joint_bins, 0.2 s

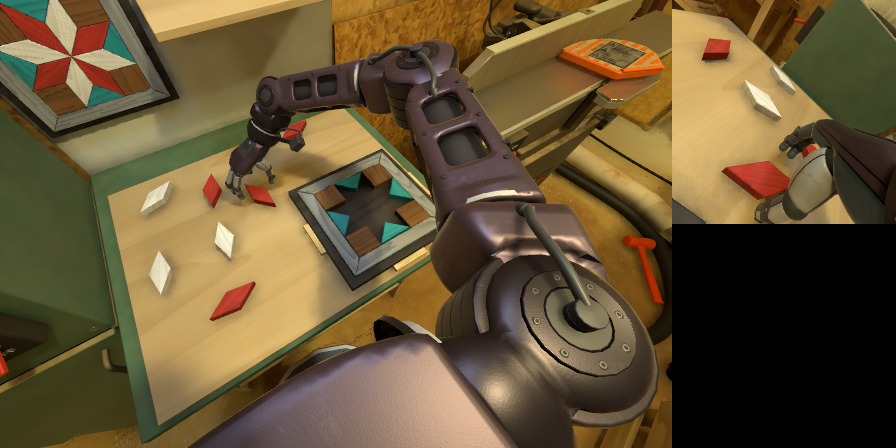R joints 89 34 -112 72 135 -51 -72, 542 -95 48, 0 0 -100, 1 100 0, 61, tips 13 3 105, 20 76 105, 5 76 105, -8 34 56, -18 33 50. Torso joints 560. Base. Head -32 58. Camera 110 -38 527, 45 -28 -85, -53 -85 0

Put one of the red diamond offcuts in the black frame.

128 128 128 128 128 128 128 162 128 130 128 128 126 128 128 126 128 128 128 128 128 128 128 128 128 128 128 128 128
